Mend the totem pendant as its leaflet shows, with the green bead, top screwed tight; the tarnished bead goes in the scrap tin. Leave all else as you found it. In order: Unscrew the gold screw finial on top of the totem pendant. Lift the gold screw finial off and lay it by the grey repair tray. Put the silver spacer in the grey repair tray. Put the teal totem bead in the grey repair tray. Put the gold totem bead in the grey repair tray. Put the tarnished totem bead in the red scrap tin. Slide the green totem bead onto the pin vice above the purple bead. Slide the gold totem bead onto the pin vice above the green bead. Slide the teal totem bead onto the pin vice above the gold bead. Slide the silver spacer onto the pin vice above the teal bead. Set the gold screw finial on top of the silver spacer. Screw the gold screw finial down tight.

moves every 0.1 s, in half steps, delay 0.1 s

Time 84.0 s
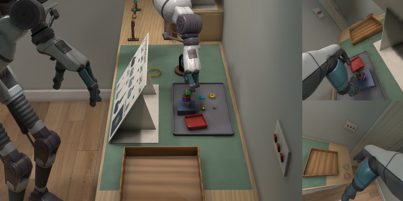C534 R449678535501600500585499448119t521486652i530630654m506630655e331686526 L539754654500600500483500599028t524475633i525409635m509445593e489677780

L494526499t500496500i500503500
L491550497t500495500i500505500
L490560499t500495500
L496548498t500497500i501505500e501514494
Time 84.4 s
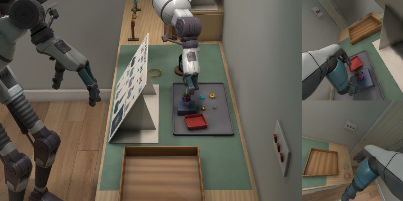C534 R449679535501600500585499448119t521486652i530630654m506630655e330686526 L538760653500600500483500599023t524472633i525412635m509445593e489680779

L497534499t500498500i501505500e501508497
L497520499t500498500e501504497
L498510501t500498500i500505501
Lt500503500i500505501
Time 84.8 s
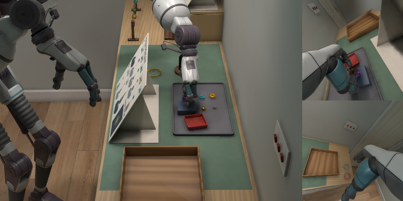C534 R449679535501600500585499448119t521486652i530630654m506630655e331686526 L537767653500600500483500599017t524469633i526417635m509445593e489681778

Li500505500
Lt500500499i500501499
Lt500496499i500502498m500500499
Lt500495499m500500496
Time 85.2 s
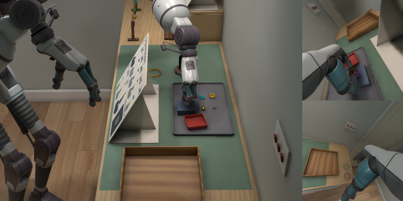C534 R449679535501600500585499448119t521486652i530630654m506630655e330685526 L537767653500600500483500599017t524471633i526422636m509445593e489681778

L500500500t500495499i500503499
Li501505499m500500496
Lt500496498i501506498m500500496
L502494499t500496498i501507497m500500496
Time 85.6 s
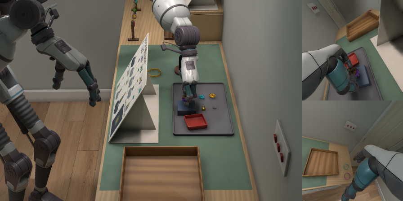C534 R449678535501600500585499448119t521486652i530630654m506630655e330685526 L537767653500600500483500599014t524467634i526420636m509445588e489681778

L500484500
L500466500t500495497m500500496
L500452500
L500444500m500500496
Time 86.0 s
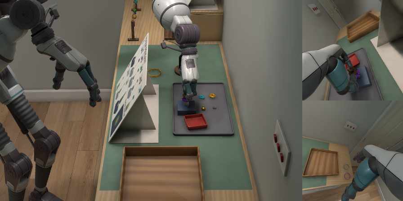C534 R449679535501600500585499448119t521486652i530630654m506630655e330685526 L537764653500600500483500599014t524467634i526420635m509445584e489680779

L502442496e499476503
L507450481500508500500m500499497e506480484
L513464461500520500500e517494453
L521500436500534500500e525518422
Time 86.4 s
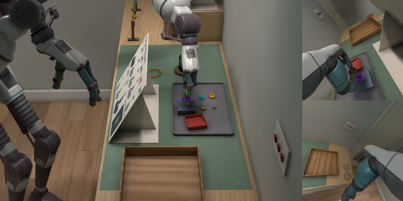C534 R449678535501600500585499448119t521486652i530630654m506630655e330685526 L538751651500600500487500599014t524467634i526420636m509445579e490676776

L527532420500544500500
L526562419501548502500
L523574428500548500500
L516582447502548499500
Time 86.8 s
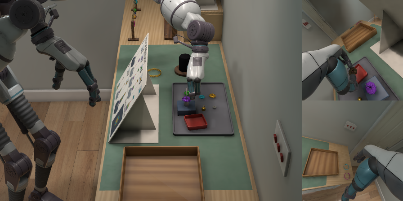C534 R449679535501600500585499448119t521486652i530630654m506630655e330685526 L542757638500600500513500599015t524467634i526420636m509444579e494683760

L510578465501546497500e504552400
L506564480499540498500e498538423
L502546492499528498500
L501524497502514499500
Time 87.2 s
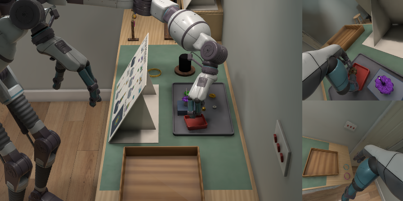C534 R449679535501600500585499448119t521486652i530630654m506630655e331685526 L545773629500600499546501589015t524467634i526420636m509444579e495696737

L500508500502506499500
hold
hold
L499512498
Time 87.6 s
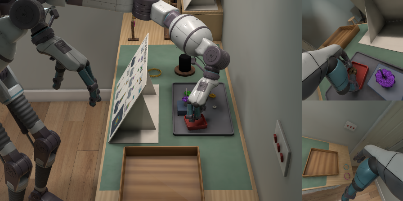C534 R449678535501600500585499448119t521486652i530630654m506630655e330685526 L545775629500600500550500586015t524467634i526420636m509444579e495697736

L498522497
L498522497
L501512497
hold
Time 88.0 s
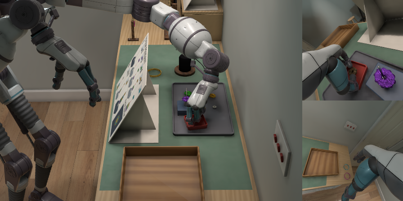C534 R449679535501600500585499448119t521486652i530630654m506630655e330686526 L545779629500600500550500586015t524467634i526420636m509444579e495699735

hold
hold
hold
Lt500496498i501505498
Lt500499499i500502499
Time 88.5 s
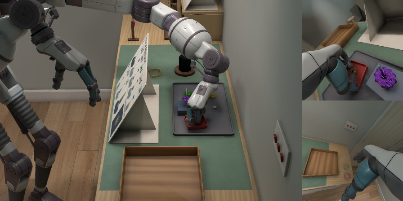C534 R449678535501600500585499448119t521486652i530630654m506630655e330685526 L545779628500600500550500586015t524467634i526420636m509444579e495699735

Lt500501500i500499500
hold
Lt500502500i500499500
Lt500503500i499495500m500501505
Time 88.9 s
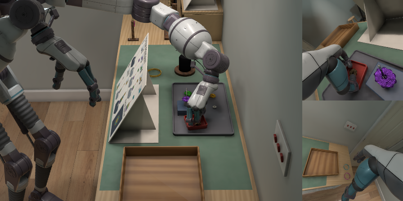C534 R449679535501600500585499448119t521486652i530630654m506630655e330685526 L545779628500600500550500586016t524468634i526419636m509444579e495699735

Lt500504500i499494500m500502509
Lt500502500m500502509
Lm500500508
Lm500499505
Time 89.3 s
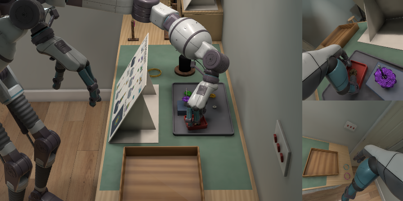C534 R449679535501600500585499448119t521486652i530630654m506630655e330685526 L545779628500600500550500586021t524471634i525413636m509446589e495699735

Lm500499504
hold
hold
L500476500500496500500t500503500i500497500
L501448502500490500500t500504500i500495500
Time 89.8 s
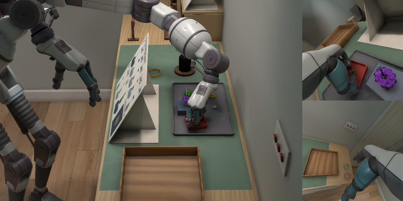C534 R449679535501600500585499448119t521486652i530630654m506630655e330686526 L545779628500600500550500587022t524471634i525413636m509446593e495699735

L502414506500484500500e507450541
L500398514500480500500e508438549
L499386524500480500500e504434562
L497392540500478500500e501442571
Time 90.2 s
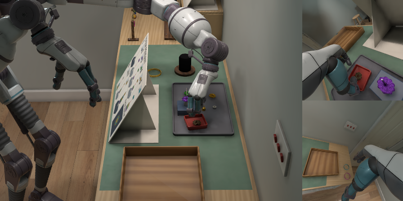C534 R449679535501600500585499448119t521486652i530630654m506630655e330686526 L545764629500600500541500591028t524475634i525408636m509446593e496690742

L496412564499478503500e494452587
L497432588498478501500
L495460606498478501500
L494478616501480502500
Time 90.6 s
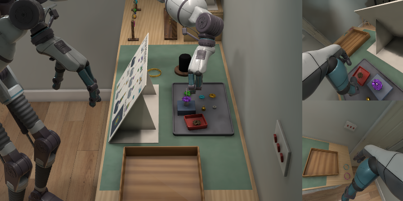C534 R449679535501600500585499448119t521486652i530630654m506630655e330686526 L544744644501600500524500597028t524475634i525408636m509446593e493679766

L495496618501480502500e464488614
L494508616499480503500e459492610
L493530611499478503500e456502602
L496550600500478500500e458512587
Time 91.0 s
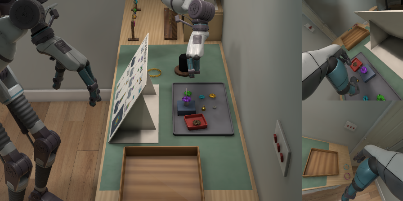C534 R449679535501600500585499448119t521486652i530630654m506630655e331686526 L543744668500600500510500600028t524475634i525408636m509446593e485678789

L498578578500478500500e464520566
L499598553500480500500e475524542
L498606530501480502500e487526520
L498602516501480502500e496526505
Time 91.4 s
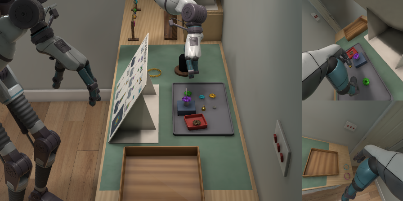C534 R449678535501600500585499448119t521486652i530630654m506630655e330685526 L542757682500600500496500600028t524475634i525408636m509446593e480681798

L500580504500482500500e497522502
L499556503499488498500e501514497
L500528500499494498500
hold
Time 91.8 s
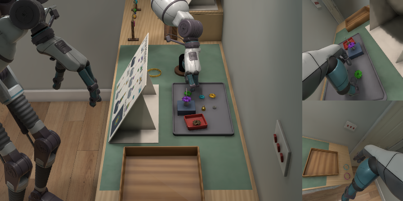C534 R449678535501600500585499448119t521486652i530630654m506630655e331685526 L542775684499600500484500599028t524475634i525408636m509446593e479685799

hold
hold
L496514498t500496500i500502500
L493528497t500494500i500504500
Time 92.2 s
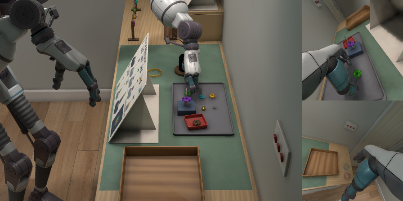C534 R449678535501600500585499448119t521486652i530630654m506630655e331685526 L542776684500600500483500599027t524474634i525408636m509446593e479686798

L492534498
L496526498i501506500
L499516498i501506500
L500510500t500499500i501506500
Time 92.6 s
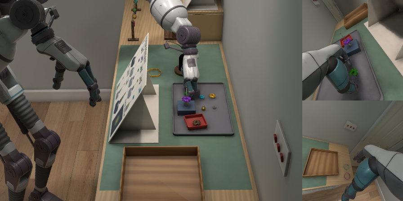C534 R449679535501600500585499448119t521486652i530630654m506630655e331686526 L541782684500600500483500599018t524469634i526415636m509446593e480688797

Lt500504500i500506500
Li500505500
L500500500i501505500
Li501506500
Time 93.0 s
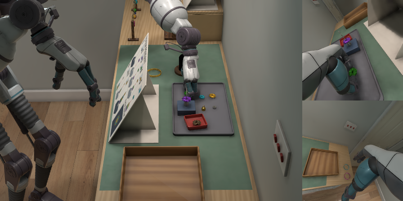C534 R449678535501600500585499448119t521486652i530630654m506630655e331685526 L541783684500600500483500599018t524472634i526422636m509446593e480688797

Li501505500
Lt500499499i500501499
Lt500496499i500501499m500500499
Lt500495498i500502498m500500496
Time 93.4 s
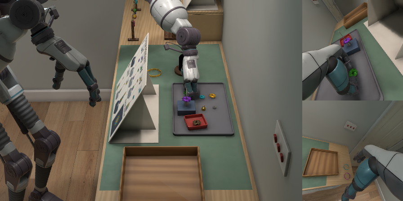C534 R449679535501600500585499448119t521486652i530630654m506630655e331686526 L541783684500600500483500599017t524472633i527424635m509445593e480688797

L500498500i500504499
L500484500t500496499i501505498m500500496
L500466500i501506497m500500496
L498438494t500496498i501507496m500500496e497476509
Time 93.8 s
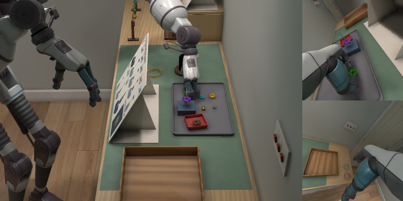C534 R449679535501600500585499448119t521486652i530630654m506630655e330686526 L541781684500600500483500599016t525470634i526423636m509445588e479688798

L496416483e500466504
L496404464t499495497i501508496m500500496
L493410449
L494418432t499496497m500500496
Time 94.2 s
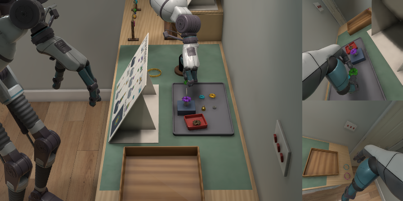C534 R449678535501600500585499448119t521486652i530630654m506630655e331686526 L540764679500600500483500599015t525469634i526423636m509445583e479682799

L492428422e526472455
L490446411i502508497m500499497e530474443
L488464408
L491494423
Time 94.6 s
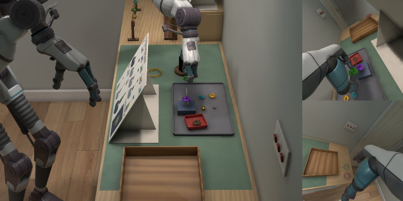C534 R449678535501600500585499448119t521486652i530630654m506630655e331685526 L538750660500600500483500599015t525469634i527422636m509444579e486677786

L494520447
L497526473
L499516491
hold
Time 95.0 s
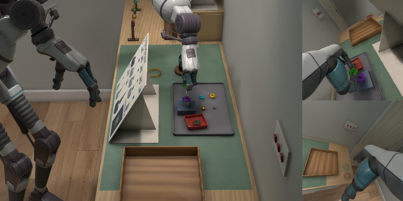C534 R449679535501600500585499448119t521486652i530630654m506630655e331686526 L537753653499600500483500599015t525469634i527422636m509444579e489678780

hold
L500500500
hold
hold
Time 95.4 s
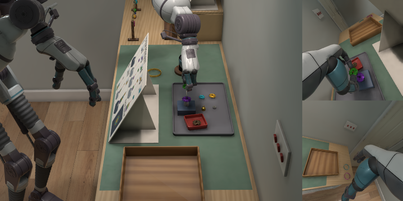C534 R449678535501600500585499448119t521486652i530630654m506630655e330686526 L537754653500600500483500599015t525469634i527422636m509444579e488678780

hold
hold
L502500499
L503504501
L502508499
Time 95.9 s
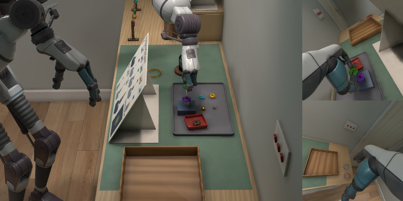C534 R449678535501600500585499448119t521486652i530630654m506630655e331686526 L538754653500600500483500599015t525469634i527422636m509444579e489678780

L500512500
L500512500
L501512502
L502514499
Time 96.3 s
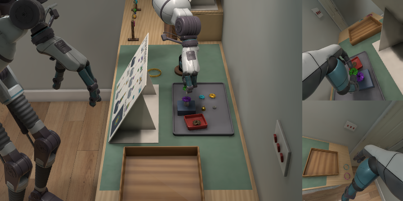C534 R449678535501600500585499448119t521486652i530630654m506630655e331686526 L538756653500600500483500599015t525469634i527422636m509444579e489680780

L502512499
L500512500e500496500
L500512500
L500512500
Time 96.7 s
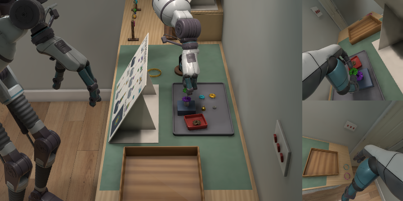C534 R449679535501600500585499448119t521486652i530630654m506630655e331686526 L538759653500600500483500599015t525469634i527422636m509444579e489680779

L500512500
L500512500
L500512500
L500512500
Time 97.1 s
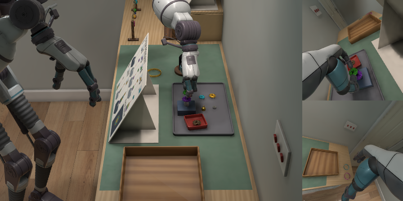C534 R449679535501600500585499448119t521486652i530630654m506630655e331686526 L538761653500600500483500599015t525469634i527422636m509444579e489681779

L499512498
L500514500
L500514500
L500512500
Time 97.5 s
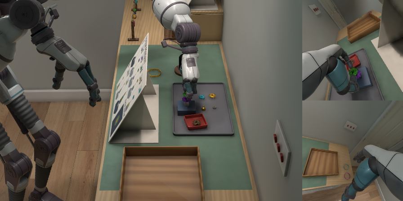C534 R449678535501600500585499448119t521486652i530630654m506630655e331686526 L538764653500600500483500599015t525469634i527422636m509444579e489682779

L500510500
L500512500
L500512500
L500508500
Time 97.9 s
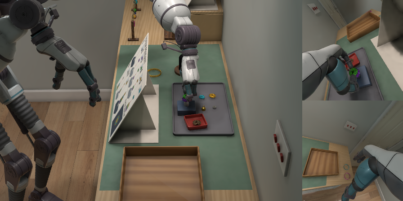C534 R449678535501600500585499448119t521486652i530630654m506630655e331686526 L538766653500600500483500599015t525469634i527422636m509444579e489683778

L500504500
hold
hold
Lt499498499i500506498
Lt500499500i500501500
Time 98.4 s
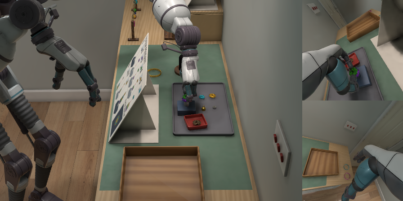C534 R449678535501600500585499448119t521486652i530630654m506630655e331686526 L538766653500600500483500599015t525469634i527422636m509444579e489683778

Lt500501500i500499500
hold
Lt500502500i500498500
Lt500502500i500498500
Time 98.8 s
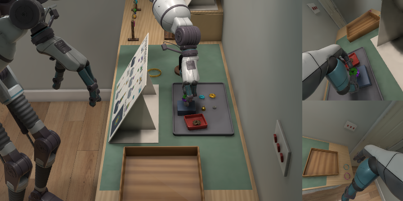C534 R449679535501600500585499448119t521486652i530630654m506630655e331686526 L538767653500600500483500599017t525470634i527421636m509444579e489683778

Lt500505500i500495500
Li499492499m500501506
Lt500502499m500502509
Lt500499499i499496499m500502509
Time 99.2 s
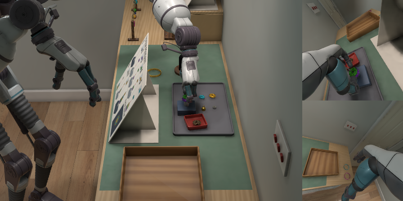C534 R449678535501600500585499448119t521486652i530630654m506630655e331686526 L538767653500600500483500599024t525474634i526415636m509445582e489683778

Lt499497500m500500507
Li499500500m500499505
Lt500498500
hold
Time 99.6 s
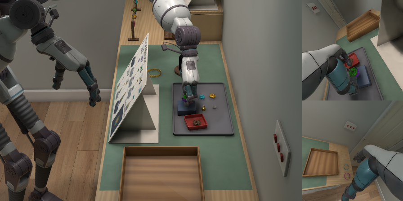C534 R449678535501600500585499448119t521486652i530630654m506630655e331686526 L538767653500600500483500599023t524472634i525412635m509446591e489683778

Lm500500501
L500494500t500503500i500497500
L500478500
L500456500e499478506
L500438500e499470506
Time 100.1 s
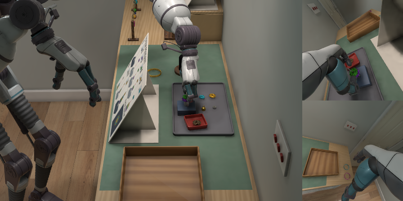C534 R449679535501600500585499448119t521486652i530630654m506630655e331686526 L538764653500600500483500599026t524474633i525410635m509446593e489682779

L505432504
L521448517
L543468534
L564492551
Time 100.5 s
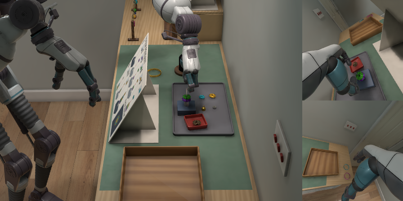C534 R449678535501600500585499448119t521486652i530630654m506630655e330685526 L539753654500600500483500599026t524474633i525410635m509446593e488678781

L576514563e494510513
L578534566e497516507
L575544561e498522501
L569554555e500530496
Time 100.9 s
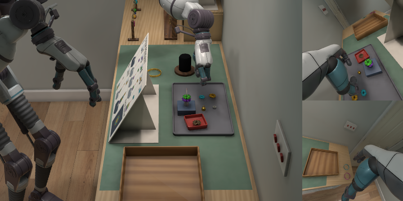C534 R449679535501600500585499448119t521486652i530630654m506630655e331686526 L555756668500600500483500599026t524474633i525410635m509446593e487682783

L563564550e501532490
L550572541
L535570528
L519558514
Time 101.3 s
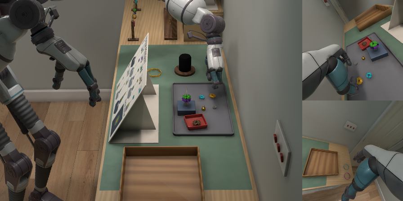C534 R449678535501600500585499448119t521486652i530630654m506630655e331686526 L566767676499600500483500599026t524474633i525410635m509446593e488687781

L509538506
hold
L500504500
hold
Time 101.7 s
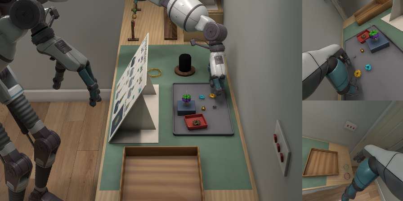C534 R449678535501600500585499448119t521486652i530630654m506630655e331686526 L569776679500600500483500599026t524474633i525410635m509446593e488692779

hold
L494516499t500497500i500503500
L492530498t500495500i500505500
L490534499502500499500i500505500e499506498
